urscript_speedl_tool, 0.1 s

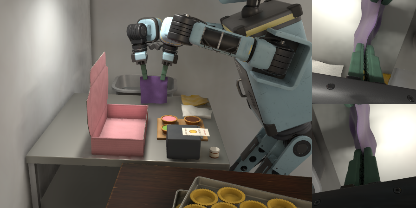R -36 449 1567, 19 98 0, -2 0 -100, 3. L 45 448 1560, -19 98 0, 3 0 100, 4. Base. Camera 580, 1 35 94, 100 -3 0

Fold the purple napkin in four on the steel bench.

speedl(in_tool([0.001, -0.002, -0.007, -0.01, -0.02, 0.03]), a=5) # right
rq_move(243) # right
speedl(in_tool([0.000, -0.003, -0.001, 0.00, 0.00, 0.00]), a=5) # left
rq_move(244) # left
set_base([0.000, 0.000, 0.00])
